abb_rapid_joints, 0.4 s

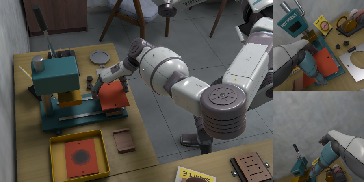R joints 59 29 -9 124 55 -64 63, 718 -92 430, 22 89 -41, 96 -12 25, 119, tips 21 -14 152, 30 130 154, 6 130 155. L joints 115 61 -109 127 -140 75 -86, 638 246 94, -1 1 -100, -96 -28 1, 113, tips 21 10 153, 30 -124 155, 6 -123 154. Torso joints 455. Camera 621 1085 1017, -7 -68 -73, -100 1 9
T_ROB_R: MoveAbsJ [59.4,28.9,-8.6,123.8,55.0,-64.3,63.4], vmax, fine, tool0;
T_ROB_R: g_MoveTo 119.0;
T_ROB_R: Set_thumb [21.3,-13.5,151.9];
T_ROB_R: Set_index [29.9,129.6,153.6];
T_ROB_R: Set_middle [5.7,130.2,154.5];
T_ROB_L: MoveAbsJ [114.7,60.8,-108.9,127.0,-140.4,74.9,-85.6], vmax, fine, tool0;
T_ROB_L: g_MoveTo 112.9;
T_ROB_L: Set_thumb [21.4,9.7,152.8];
T_ROB_L: Set_index [29.8,-124.3,155.2];
T_ROB_L: Set_middle [5.5,-123.0,154.3];
Set_torso [455.5];

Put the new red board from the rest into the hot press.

T_ROB_R: MoveAbsJ [59.3,28.9,-8.6,123.7,55.1,-64.2,63.3], vmax, fine, tool0;
T_ROB_L: MoveAbsJ [114.5,59.3,-108.9,126.4,-140.7,75.0,-84.6], vmax, fine, tool0;
T_ROB_L: g_MoveTo 98.4;
T_ROB_L: Set_thumb [21.4,-5.2,155.6];
T_ROB_L: Set_index [29.7,-117.0,156.9];
T_ROB_L: Set_middle [5.8,-114.6,154.4];
